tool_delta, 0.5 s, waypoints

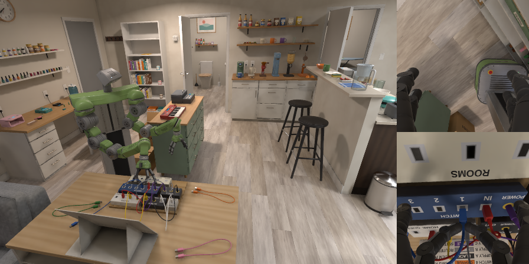R -402 912 1176, -6 89 -45, 98 -2 -18, 126, tips 18 -84 143, 18 82 143, -18 9 145, -18 -9 145. L -203 922 1615, 0 100 0, -80 0 -60, 126, tips 18 74 147, 18 -74 147, -18 -74 147, -18 74 147. Base. Camera 1775, -2 43 90, 100 4 0

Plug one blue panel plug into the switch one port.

R506499512500500500500t500501500m500487494r500512494 L500500500500500500500
